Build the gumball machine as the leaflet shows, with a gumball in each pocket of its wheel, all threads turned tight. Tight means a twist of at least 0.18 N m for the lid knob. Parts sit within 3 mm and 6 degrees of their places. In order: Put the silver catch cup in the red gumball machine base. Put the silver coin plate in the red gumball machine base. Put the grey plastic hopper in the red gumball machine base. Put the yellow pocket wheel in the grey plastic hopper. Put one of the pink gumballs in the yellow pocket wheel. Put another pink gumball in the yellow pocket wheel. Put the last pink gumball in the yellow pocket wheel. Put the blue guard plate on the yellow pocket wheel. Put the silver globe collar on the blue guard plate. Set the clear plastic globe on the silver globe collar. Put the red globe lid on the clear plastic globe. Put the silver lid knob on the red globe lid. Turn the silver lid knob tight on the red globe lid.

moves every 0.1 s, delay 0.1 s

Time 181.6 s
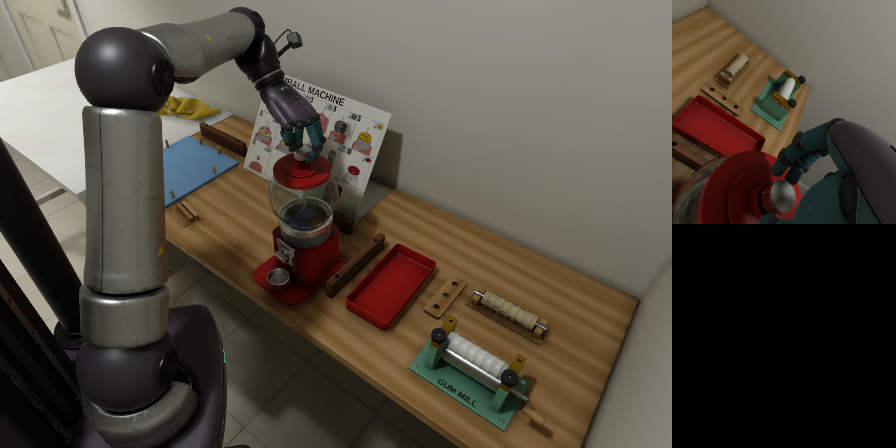C542 R483625442500600500585500447035t515522624i524572626m506573625r490541559l478540554e441554370

R499499498500441500500
R499499498500438500500r500500504l500500503
R499499499500438500500
R499499499500439499500r500500502l500500502
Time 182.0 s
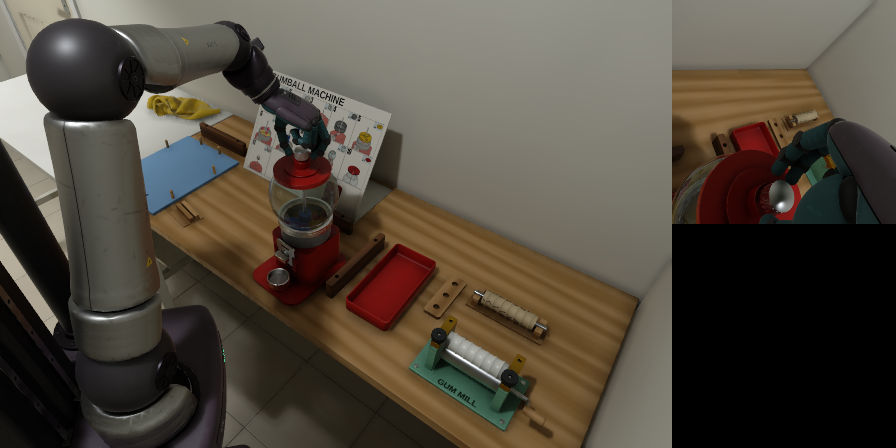C542 R483625442499600499599501516035t515522624i524572626m506571625r490540565l479539558e440547352

R499499499501443499500
R499499498501448500500r500500501
R500499498501452500500
R500498499501455500500
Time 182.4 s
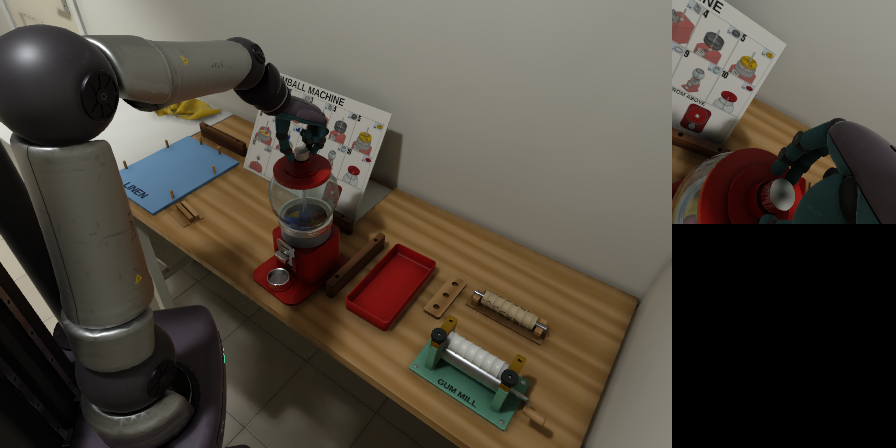C542 R483625442500600499573501568035t515522624i524572626m506571625r490540566l478539559e440545342

R501498500501457500500e514500491
R501498500501458500500
R502499499501457501500
R501498499501457501500
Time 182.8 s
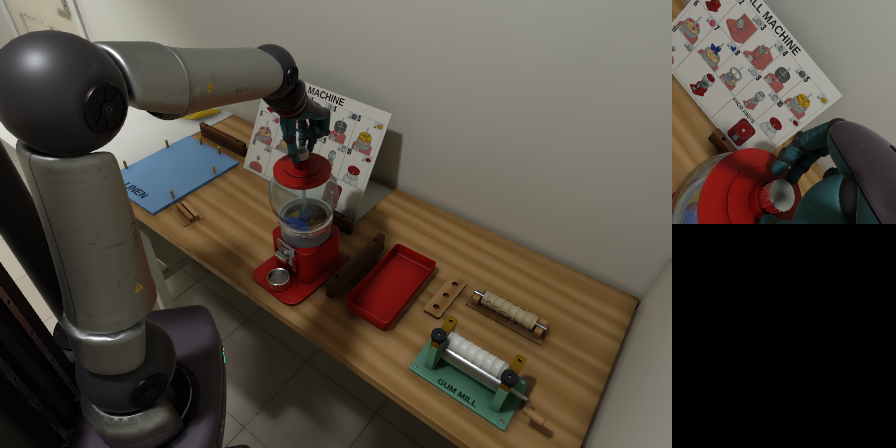C542 R483625442501600499523501597035t515522624i524572626m506571625r490540566l478539559e446545338

R500499499501453501500
R499499499501447501500
R499499499501441501500
R500499499501438501500e562525522
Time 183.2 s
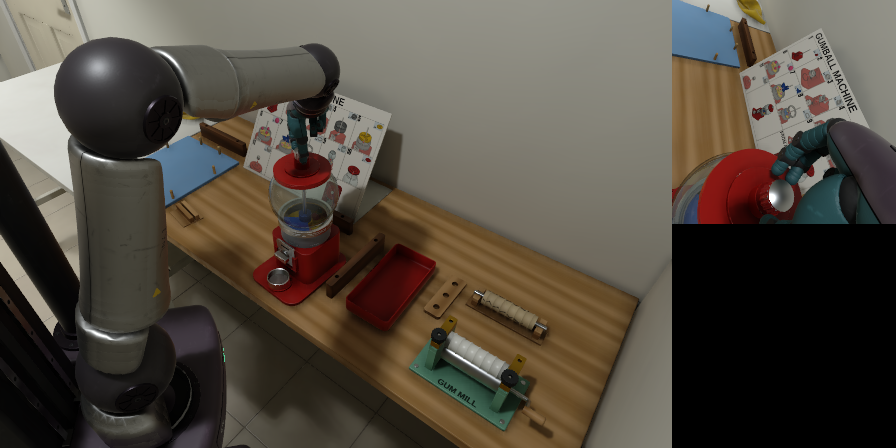C542 R483625442501600499471501596035t515522624i524572626m506571625r490540566l478539559e455546340

R500499499501443501500
R501500498500453500500
R500500498500468500500t500505500i500494500m500496500
hold
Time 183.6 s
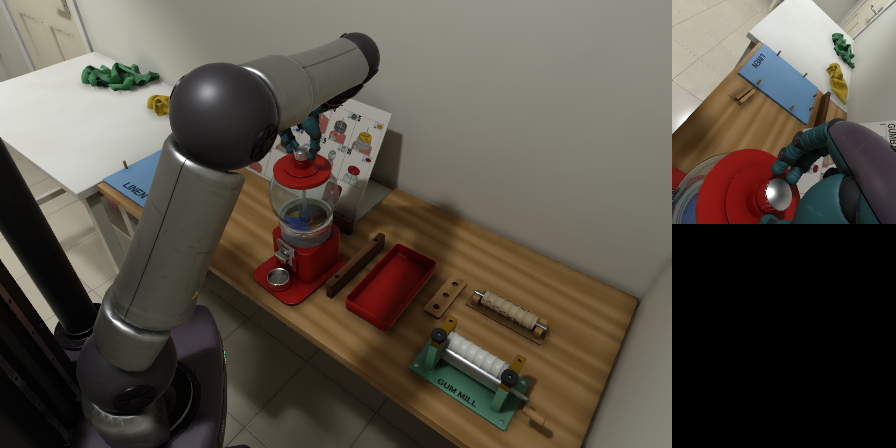C542 R483625442500600500419500559035t515522624i524572626m506571625r490540566l478539559e473555348

R499499498i500494500m500496500
Rt500504500i500494500m500496500
Rt500504500i500494500m500496500
R499499499500501500500t500499500i500499499m500496500
